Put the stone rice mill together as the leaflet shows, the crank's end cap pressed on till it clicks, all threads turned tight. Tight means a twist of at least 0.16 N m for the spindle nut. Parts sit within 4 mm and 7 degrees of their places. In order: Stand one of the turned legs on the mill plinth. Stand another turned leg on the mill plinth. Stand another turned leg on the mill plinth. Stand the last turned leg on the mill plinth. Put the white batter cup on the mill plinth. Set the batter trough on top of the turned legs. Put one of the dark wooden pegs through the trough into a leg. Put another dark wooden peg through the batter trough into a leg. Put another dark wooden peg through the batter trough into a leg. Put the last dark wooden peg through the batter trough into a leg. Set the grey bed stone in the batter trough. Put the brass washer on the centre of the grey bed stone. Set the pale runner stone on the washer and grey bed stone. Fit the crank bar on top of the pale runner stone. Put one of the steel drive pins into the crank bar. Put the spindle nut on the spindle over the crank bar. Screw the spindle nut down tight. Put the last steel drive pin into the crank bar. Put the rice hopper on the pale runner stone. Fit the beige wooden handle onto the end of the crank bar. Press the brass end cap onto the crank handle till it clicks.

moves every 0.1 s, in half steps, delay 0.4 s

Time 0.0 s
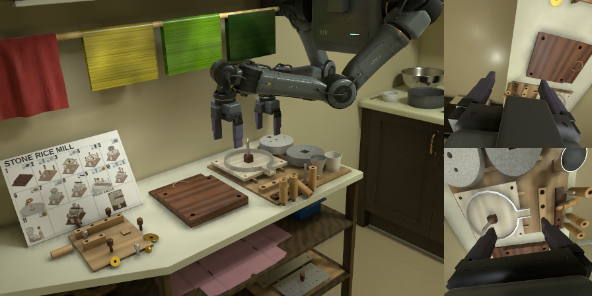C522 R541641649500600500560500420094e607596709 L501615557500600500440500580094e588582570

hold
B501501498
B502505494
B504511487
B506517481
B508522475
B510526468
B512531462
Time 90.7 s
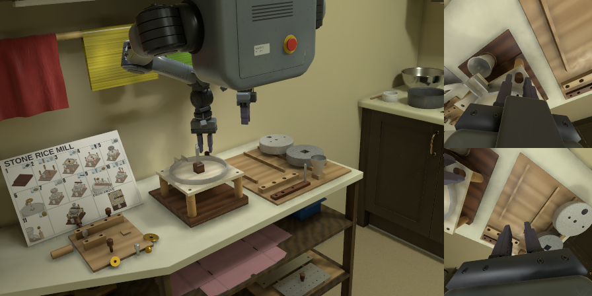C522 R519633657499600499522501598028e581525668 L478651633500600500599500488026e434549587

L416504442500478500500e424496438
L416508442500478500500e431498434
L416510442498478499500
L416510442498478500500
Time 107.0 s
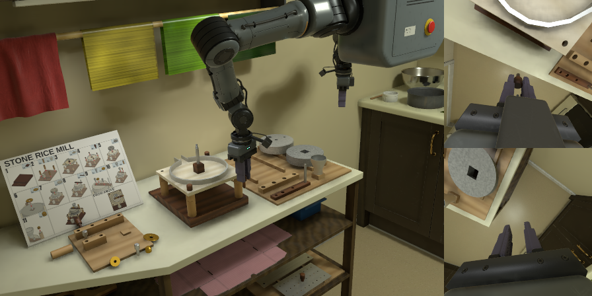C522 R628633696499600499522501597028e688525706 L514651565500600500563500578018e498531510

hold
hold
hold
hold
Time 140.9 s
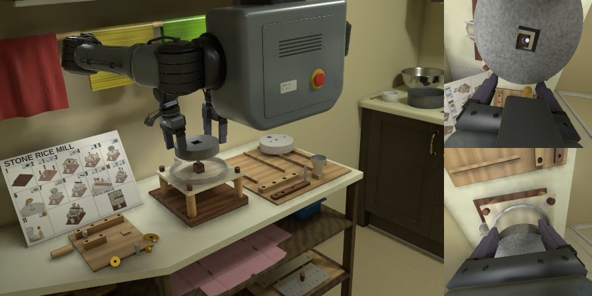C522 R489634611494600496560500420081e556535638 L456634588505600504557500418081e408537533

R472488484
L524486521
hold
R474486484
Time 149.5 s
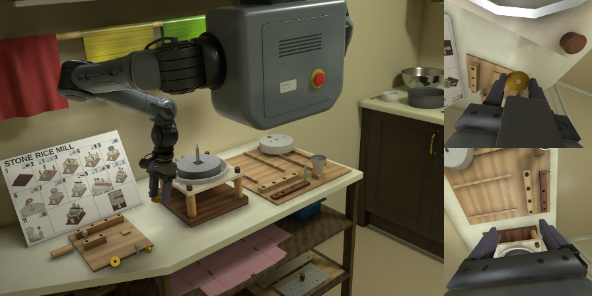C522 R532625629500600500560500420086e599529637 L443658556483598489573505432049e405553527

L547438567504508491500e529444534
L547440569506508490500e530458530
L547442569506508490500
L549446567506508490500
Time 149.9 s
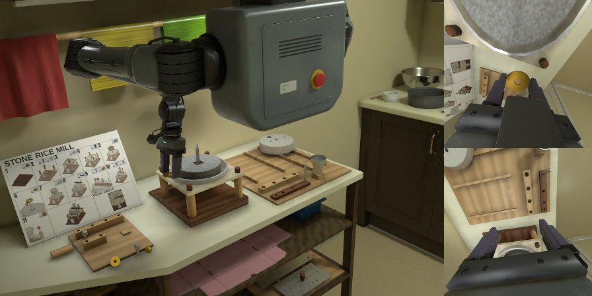C522 R532625628500600500560500420086e599530637 L453643570489599493569502428049e410540535

L550454570506508492500
L547470567504506493500
L535494551
L522516532
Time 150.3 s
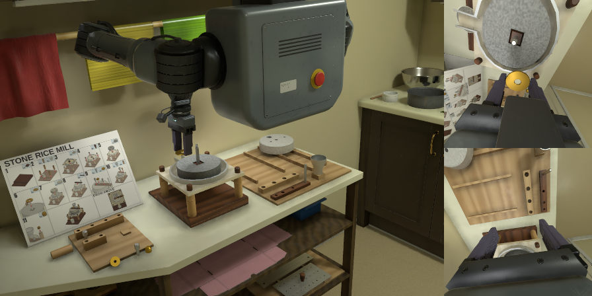C522 R532625628500600500560500420086e599529637 L463630585496600497564500423049e416530542

L510516514
L501506504
L498500500500502500500
hold
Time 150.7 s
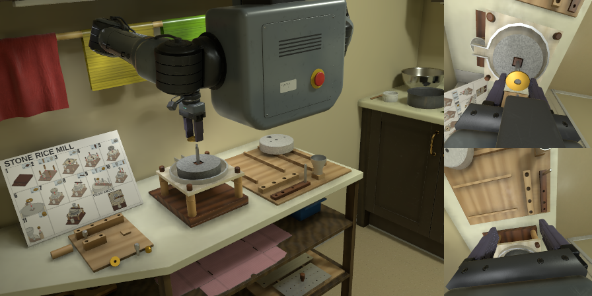C522 R532625629500600500560500420086e599529637 L472626598500600499562500421049e424528549

hold
hold
hold
L500510500
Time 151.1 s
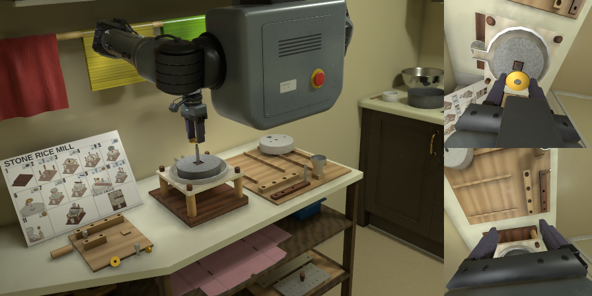C522 R532625628500600500560500420086e599529637 L473627599500600500561500421049e426530551

L500522500502500500500e502504501
L500528498e500512502
L500530498e503516503
L500542502e503526505
L500554500e506536507
L500556500e506534507
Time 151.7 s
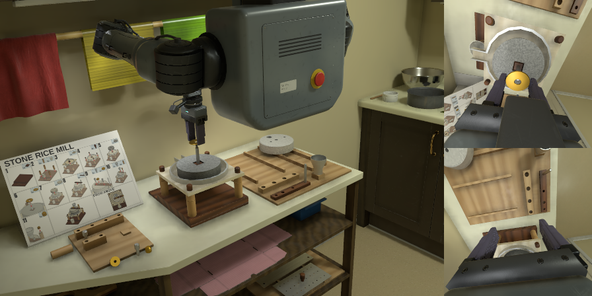C522 R532625629500600500560500420086e599530637 L473630599500600500561500421049e426531551

L500558500
L500542500
L500526500
L500512500
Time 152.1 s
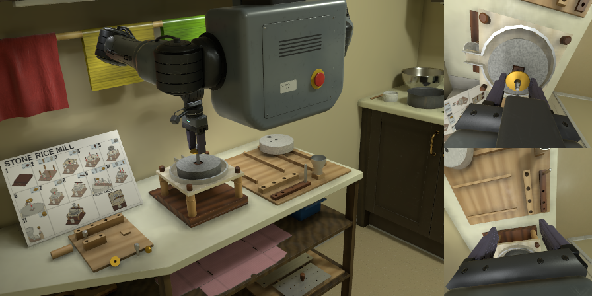C522 R532625628500600500560500420086e599529637 L473639599500600500561500421049e427536552

hold
hold
L500504500500500500510
L500504500500500500509
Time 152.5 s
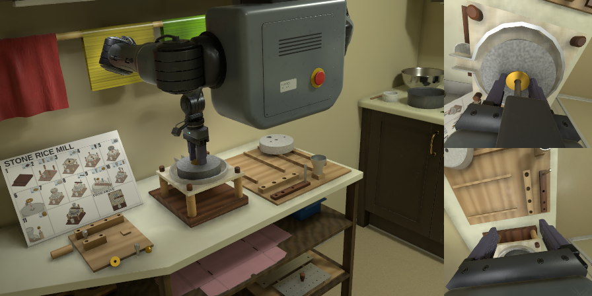C522 R532625628500600500560500420086e599529637 L473648599500600500561500421049e428542553

hold
hold
hold
hold
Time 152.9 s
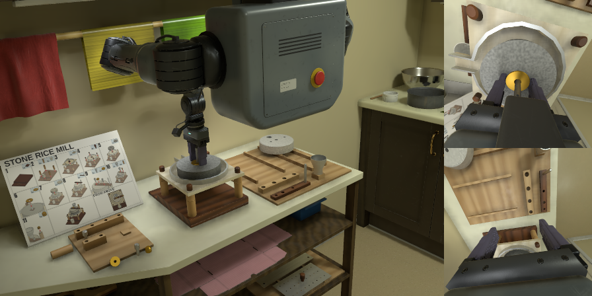C522 R532625629500600500560500420086e599529637 L473649599499600500561501421049e428543553

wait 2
L500476498
L500448500
L499426502
L498418499e491444490
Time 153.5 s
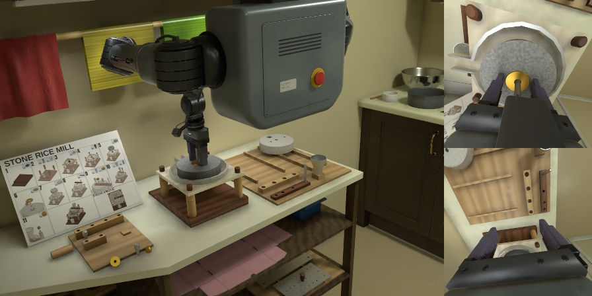C522 R532625629500600500560500420086e599529637 L473649599500600500561500421059e428543553

L487416487500498500500
L473422473
L452440454498496500500e455446449
L436460437498492499500e447442432
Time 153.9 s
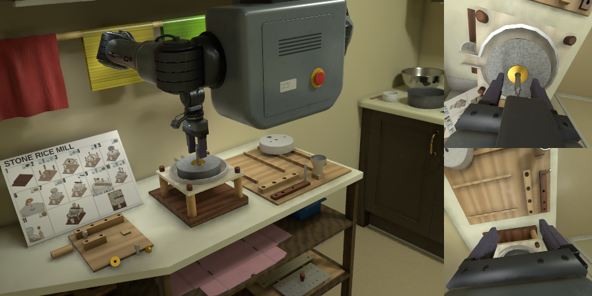C522 R532625629500600500560500420086e599529637 L473639599500600501561501421058e427537552

L426470429500492498500
L423478426500492500500
L425482425498492500500
L423484426498492500500e451488407
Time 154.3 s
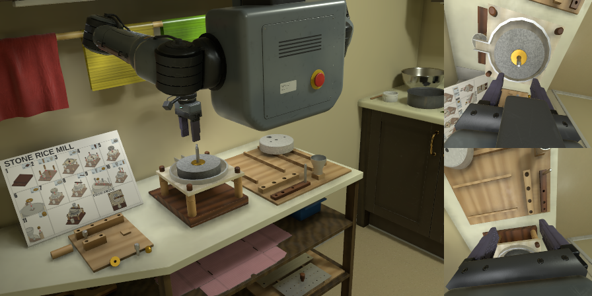C522 R532625629500600500560500420086e599529637 L467622593500600501563501422058e420524544

L423486426498492500500e456492401
L423488426500492500500e463498398
L425496427500494500500e469504396
L428504431498494500500
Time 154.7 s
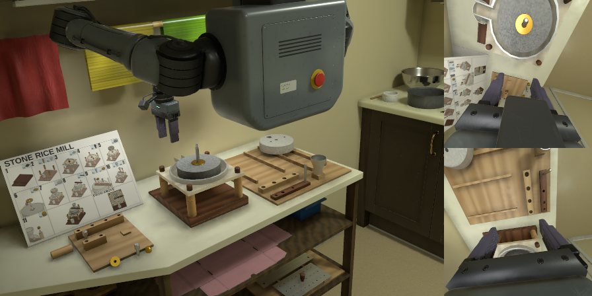C522 R532625628500600500560500420086e599529637 L450616577500600501568500426058e406519525

L446516447
L465526467500498500500
L484520483
hold
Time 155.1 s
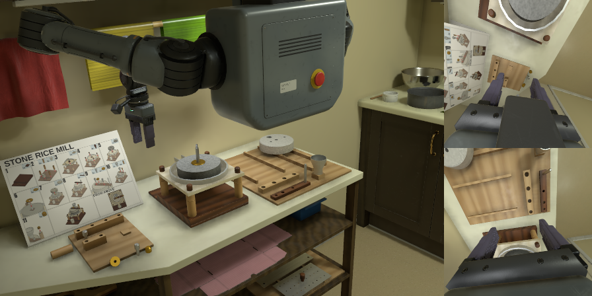C522 R532625628500600500560500420086e599529637 L433614560500600501572500430058e397518501

hold
hold
B500499500
B500496500
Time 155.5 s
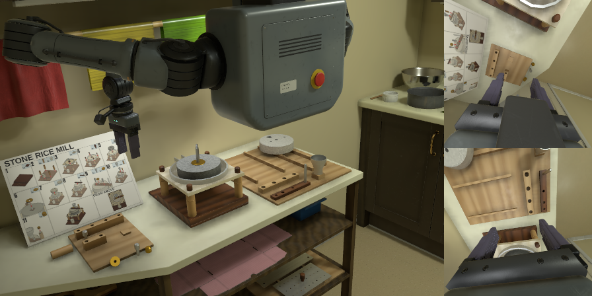C522 R532625628500600500560500420086e599529637 L424618552500600500573500432058e395522490

B501489500
B503481500
B504473500
B504466500
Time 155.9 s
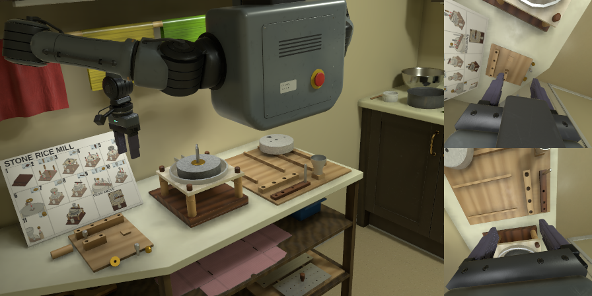C522 R532625629500600500560500420086e599529637 L424618552500600500573500432058e395522490

B505460500
B506454500
B506448500
B506443500
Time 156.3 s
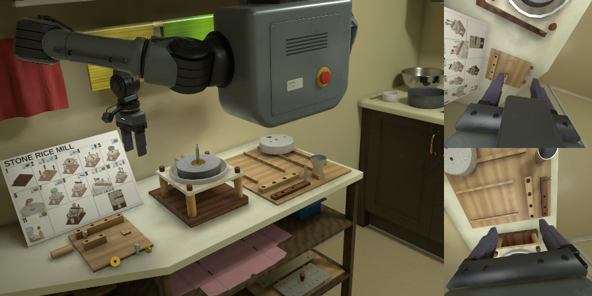C522 R538625634500600500560500420086e605529643 L430618557500600500573500432058e401522495

B507439500
B508436500
B509434500
B509432500
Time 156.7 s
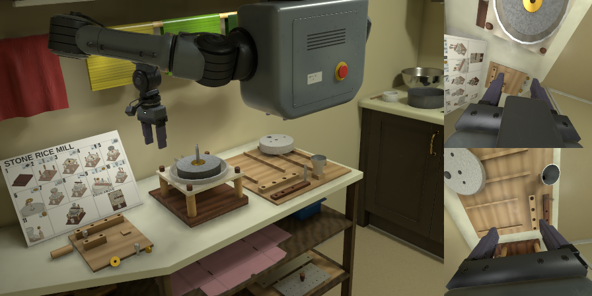C522 R553625648500600500560500420086e620529656 L445618571500600500573500432058e416522509

B508432500
B508432500
B508433500
B508434500
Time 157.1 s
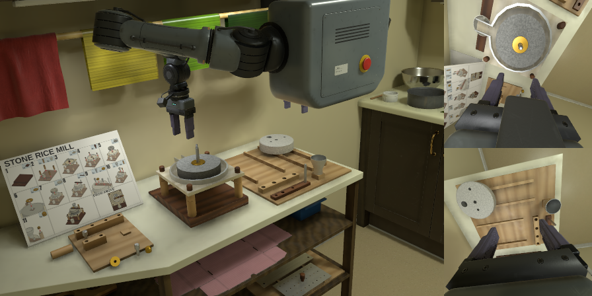C522 R574625667500600500560500420086e641529676 L466618590500600500573500432058e437522528

B508437500
B507442500
B506446500
B506451500
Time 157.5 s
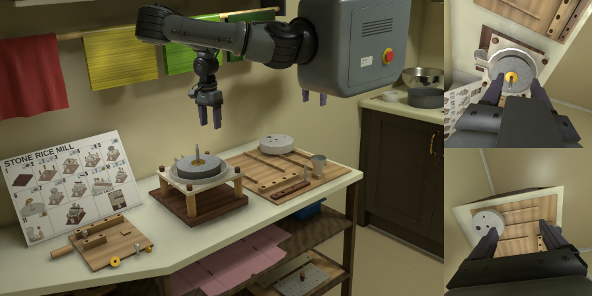C522 R597625688500600500560500420086e664529696 L489618611500600500573500432058e460522549

B506457500
B505463500
B503470500
B502477500
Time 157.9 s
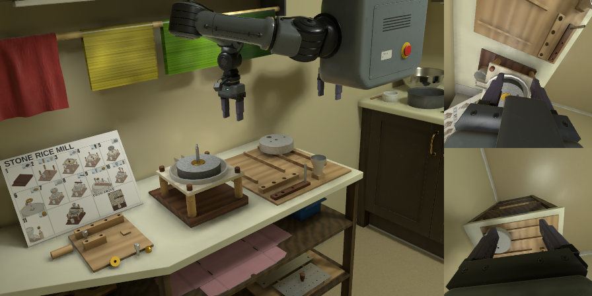C522 R617625706500600500560500420086e684529715 L509618629500600500573500432058e480522567

B502485500
B501493500
hold
hold
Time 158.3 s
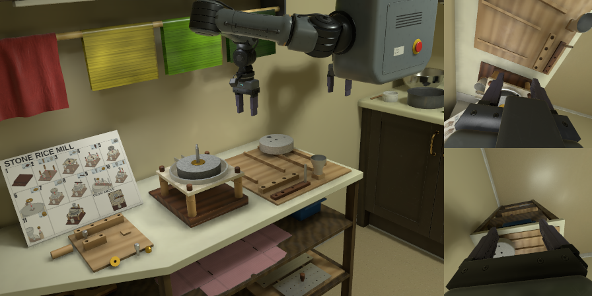C522 R630625718500600500560500420086e697529726 L522618641500600500573500432058e492522579

hold
hold
R476496502500500500494 L506502523500502500522
R447498502499500502500 L512506551501504498500
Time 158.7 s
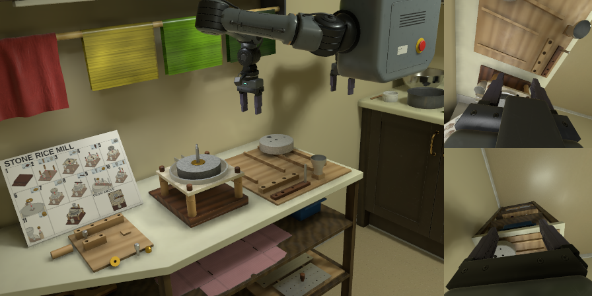C522 R633625720500600500560500420086e700529729 L525618643500600500573500432058e495522582

R425518505497500505500 L515528571503506497500
R413542504497498505500 L518554578503508495500
R406554504497498505500 L521566581503510495500
R406558504497498505500e411530505 L521570579505510497500e521536581
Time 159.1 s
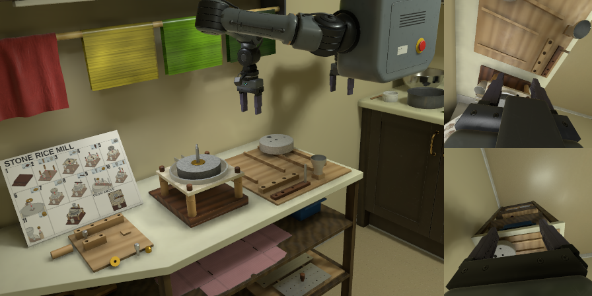C522 R630625720500600500560500420086e698529729 L525618645500600500573500431058e495522584

R408560503497498505500e413532498 L521574579505510497500e525538578
R411562505497500507500e418542493 L519574580505510495500e527548572
R411564505497500507500e423544487 L518574578505510495500e531550569
R413566504497500507500e422546482 L518576576505510497500e536552565
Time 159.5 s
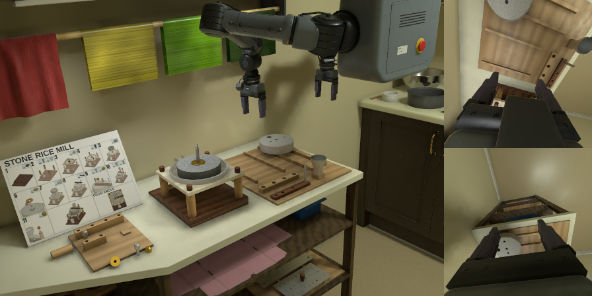C522 R612633721497600497560500420080e680533732 L529628662504600502568499427080e498527601

R419570505497498507500 L517580570505508497500e540558563
R427572505497498505500 L515580562505506497500e542554554
R449564502 L510568543504504499500
R470548503 L504550526
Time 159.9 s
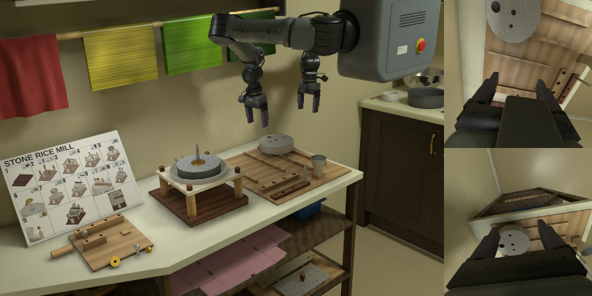C522 R592646722494600495561499421080e661542730 L533645680508600504563498422080e504537618

R488526503 L503530512502502500500
R498508500500500502500
hold
hold
